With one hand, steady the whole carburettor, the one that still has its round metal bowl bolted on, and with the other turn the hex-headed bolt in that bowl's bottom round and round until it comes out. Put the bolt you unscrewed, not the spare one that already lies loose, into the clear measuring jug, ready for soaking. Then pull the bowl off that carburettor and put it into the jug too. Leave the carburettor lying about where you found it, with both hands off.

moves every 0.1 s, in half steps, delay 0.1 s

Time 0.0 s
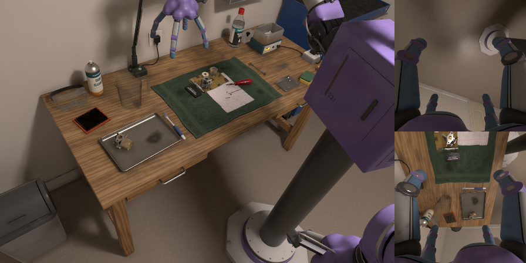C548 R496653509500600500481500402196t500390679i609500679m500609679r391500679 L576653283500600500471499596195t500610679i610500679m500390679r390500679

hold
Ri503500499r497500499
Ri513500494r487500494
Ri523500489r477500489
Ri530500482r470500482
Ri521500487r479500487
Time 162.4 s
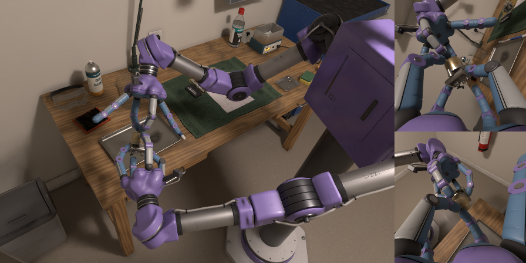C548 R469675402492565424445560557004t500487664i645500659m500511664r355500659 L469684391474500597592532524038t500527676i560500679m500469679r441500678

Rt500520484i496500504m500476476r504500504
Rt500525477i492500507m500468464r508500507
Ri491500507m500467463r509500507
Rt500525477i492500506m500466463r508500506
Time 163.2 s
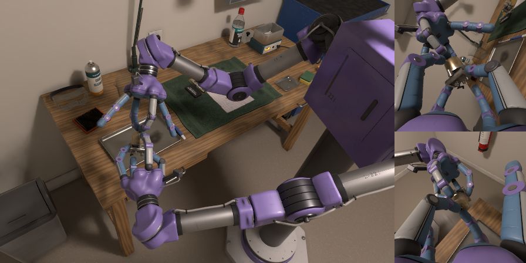C548 R469676402492565424444560557004t500488664i629500671m500512665r371500671 L469685390474500597592532524038t500527675i560500679m499469679r441500678

R500518482502500491500t500524477i495500503r506500503
R499520478502498489500i494500503r507500504
R501524475502498489500
R502526473502500491500i496500502m500465463r505500502
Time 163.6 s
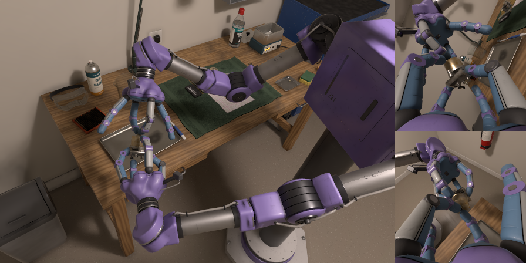C548 R469677400496566425447562558004t500488663i622500674m500512664r378500675 L469686389474501597592532525038t500527675i560500679m497469679r441500678

R505528470503500493500i496500502
R507532470501500494500
R511534469i497500501r503500501
R513536468
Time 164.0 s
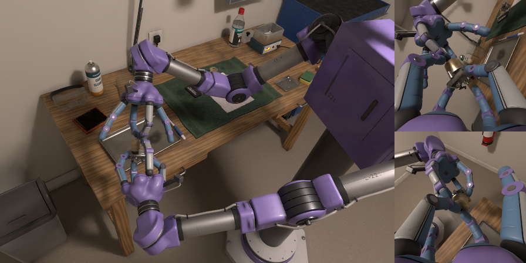C548 R469680398498567426449563559005t500488663i618500676m501512662r382500676 L470687387474502596592531524038t500527676i560500679m492469678r441500678

R513534468i498500501m499465466
R512532471
hold
hold
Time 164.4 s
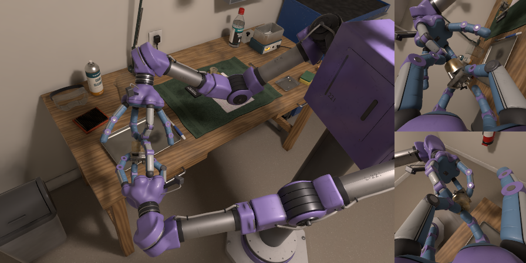C548 R470681397498567426449563559005t500489662i616500677m501513661r384500677 L470688386474502597592532524038t500527676i560500679m492469678r441500678

Ri500500499m499464468
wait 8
R508522480
R505516485
R501512487
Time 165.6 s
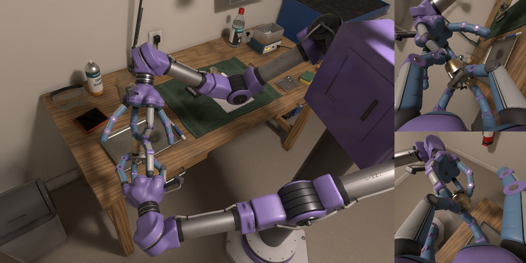C548 R470680397498567426449563559005t500489662i616500676m501513661r384500677 L470688387474502597592532524038t500527676i560500679m492469678r441500678

R500510490500498498500
R501506494500498500500
R502502498498500502500
R504500501497502505500
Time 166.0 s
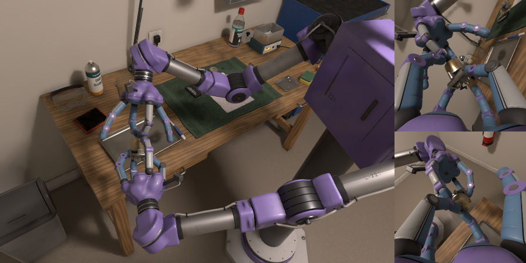C548 R469679399498567426448563558005t500489663i616500676m501513662r384500677 L470686388474501597592532524038t500527676i560500679m492469678r441500678

R505498505497502507500
R504496507497500507500
R502494508497500507500
R502494510
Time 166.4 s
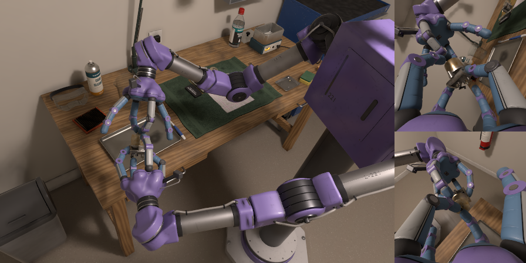C548 R469677401494566425445561557004t500488664i616500676m501512663r384500677 L469685390475500597592532524038t500527676i560500679m495469679r441500678

R502494510499502504500
R501496506 Lm503552457
Lm501552456
hold
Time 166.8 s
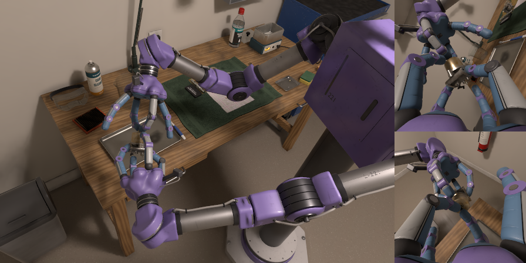C548 R470676402492565424444560557004t500488665i616500676m500511664r384500677 L469684391475500597592532524038t500527676i560500679m498469679r441500678

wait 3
R500500500
R500502498
hold
R500500498
hold
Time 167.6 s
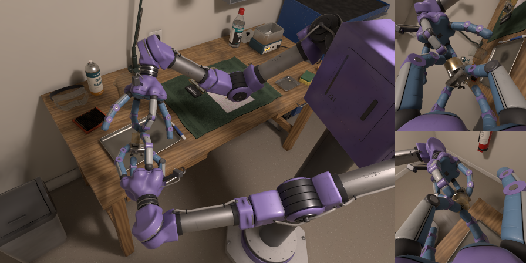C548 R469676402492565424444560557004t500488665i616500676m500511664r384500677 L469684391474500597592532524038t500527676i560500679m498469679r441500678

hold
Rt500514502m500489497
Rt500514501m500488495
Rm500486492
Rt500510497m500482488
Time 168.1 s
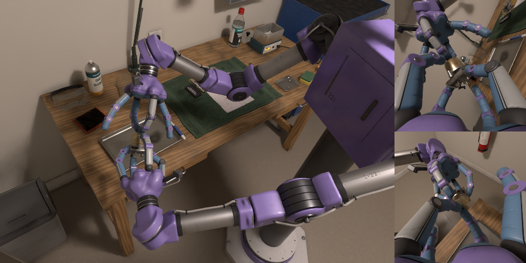C548 R470675402492565424444560557001t500493670i616500676m500514669r384500677 L469685390474500597592532525038t500527676i560500679m495469679r441500678

Rt500510497m500482489
Rt500511497
Rt500511497m500482489
hold
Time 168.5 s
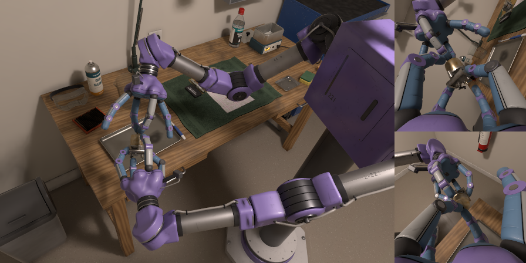C548 R470675402492565424444560557000t500497672i616500676m500515672r384500677 L469685390474501597592532525038t500527676i560500679m494469679r441500678

hold
hold
hold
hold
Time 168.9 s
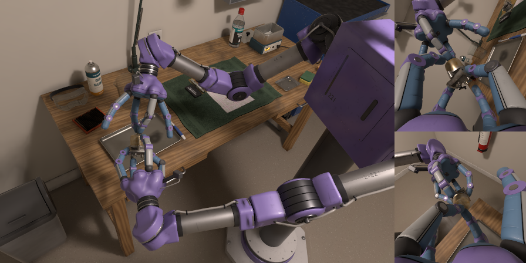C548 R469675402492565424444560557000t500500673i616500676m500516673r384500677 L469685390474501597592532525038t500527676i560500679m493469678r441500678

hold
hold
hold
hold
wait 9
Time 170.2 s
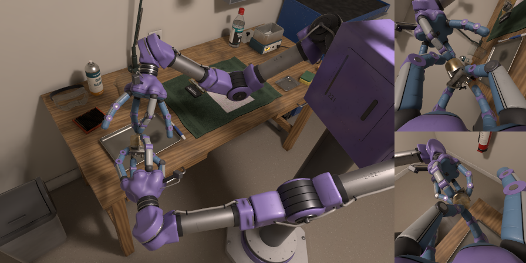C548 R469675402492565424444560557000t500500673i616500676m500516673r384500677 L469685390474501597592532525038t500527676i560500679m493469678r441500678

hold
hold
hold
hold
hold
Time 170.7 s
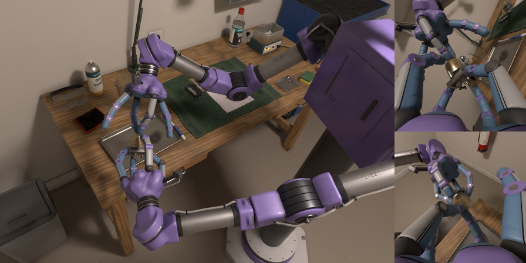C548 R469675402492565424444560557000t500500673i616500676m500516673r384500677 L469685390474501597592532525038t500527676i560500679m493469678r441500678

hold
hold
hold
hold
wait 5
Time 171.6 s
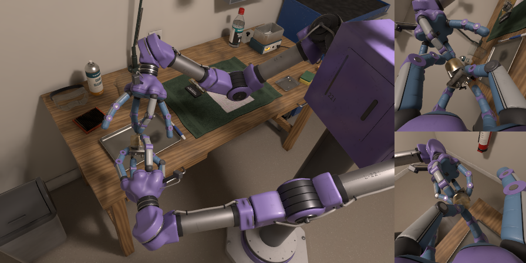C548 R469675402492565424444560557000t500500673i616500676m500516673r384500677 L469685390474501597592532525038t500527676i560500679m493469678r441500678

hold
hold
hold
hold
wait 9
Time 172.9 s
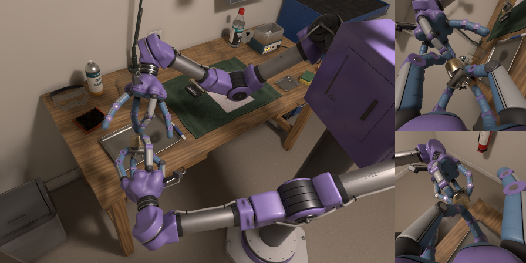C548 R469675402492565424444560557000t500500673i616500676m500516673r384500677 L469685390474501597592532525038t500527676i560500679m493469678r441500678

R500502502
R502498508
R501492512
R502490516500498500500
R502488518500490510500
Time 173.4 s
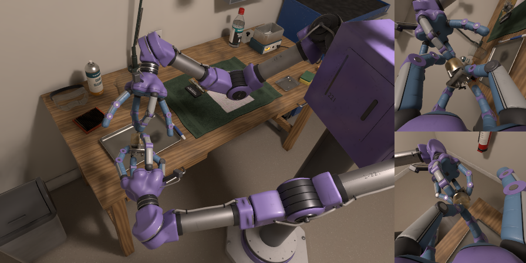C548 R470674404492565424444560557000t500500673i616500676m500514672r384500677 L469685391474500597592532524038t500527676i560500679m495469679r441500678

R502490516502484518500
R502494508
R500498502501496504500
hold
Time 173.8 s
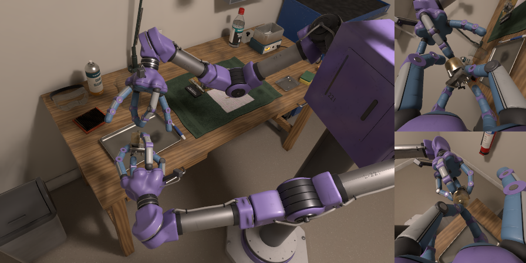C548 R470672407492565424435555553000t500500673i616500676m500514672r384500677 L469684391474500597592532524038t500527676i560500679m496469679r441500678

hold
Rt500488502i530500482m500502490r470500481
R500498500t500458504i525500486m500502489r475500485
Rt500464496i522500485m500506494r477500484
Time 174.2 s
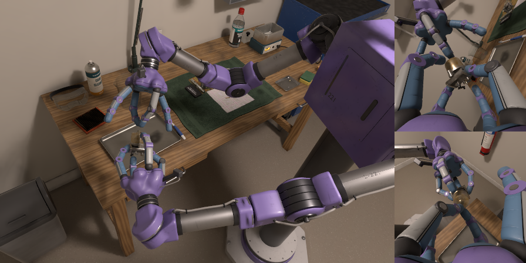C548 R470672407492565424435554553000t500497674i624500673m500513669r377500673 L469684391474500597592532524038t500527676i560500679m496469679r441500678

Rt500482489i508500493
Rt500499488
Rt500511493
Rt500511497m500500501
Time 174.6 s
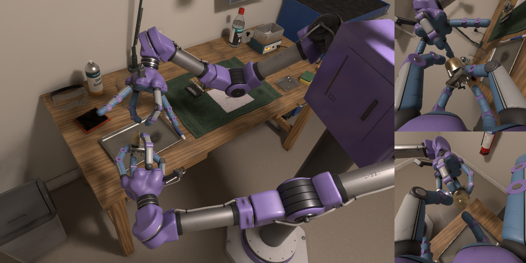C548 R470672407492565424435554553034t500465666i643500661m500518663r354500658 L469684391474500597592532524038t500527676i560500679m496469679r441500678

Rt500510499m500499500
Rt500506500
Rt500505500
R500502498t500502500
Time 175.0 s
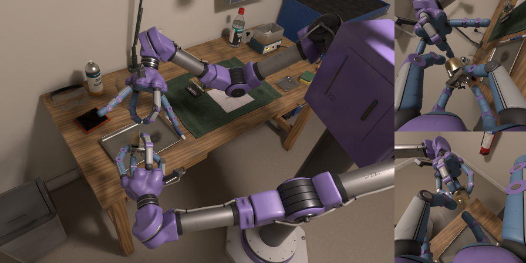C548 R470672407492565424435554553021t500478663i642500661m500518663r354500658 L469684391474500597592532524038t500527676i560500679m496469679r441500678

R497508495500498498500t500503498i503500497m500494497r502500502
R495512489499498496500t500502500i504500496m500499500r500500499
R495512487499498494500t500504498i503500497m500495497r501500501
R497510486499498494500t500501501i505500496m500503501r499500499
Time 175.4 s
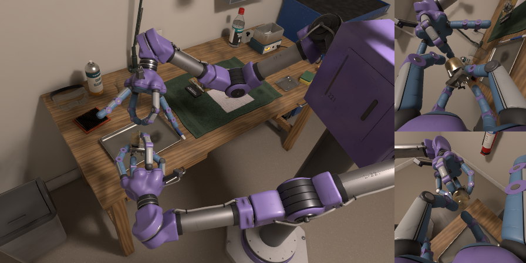C548 R470673406494565424435556552014t500482662i641500662m500515662r355500658 L469684391474500597592532524038t500527676i560500679m496469679r441500678

R498510490499500494500r496500497
R496506493r497500497
Ri504500496r499500499
hold
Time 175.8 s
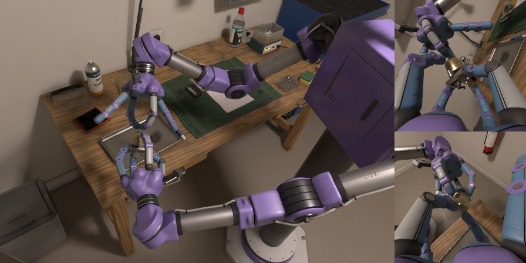C548 R469675403497564423437558551015t500483663i644500660m500517662r354500658 L469684391474500597592532524038t500527676i560500679m496469679r441500678

hold
R500502498i504500496
R499502496
R499502494
